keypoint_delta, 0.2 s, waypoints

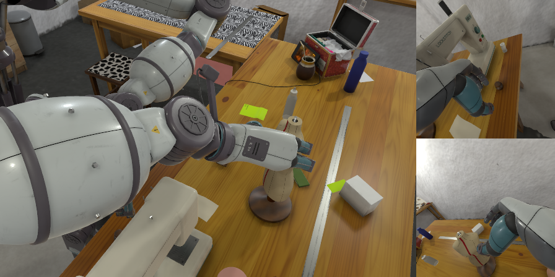R 152 439 434, 36 65 67, 88 0 -47, 64, tips 21 16 153, 30 100 154, 6 100 154. L -204 715 484, 0 100 2, -17 -2 99, 54, tips 21 -21 153, 33 -95 154, 9 -95 154. Base. Camera 1602, 2 70 71, 100 -3 0

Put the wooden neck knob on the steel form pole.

R500501500495499501503499497t500500500i500500500 L485518457509501493494499500t500500500m500500500 B500500500
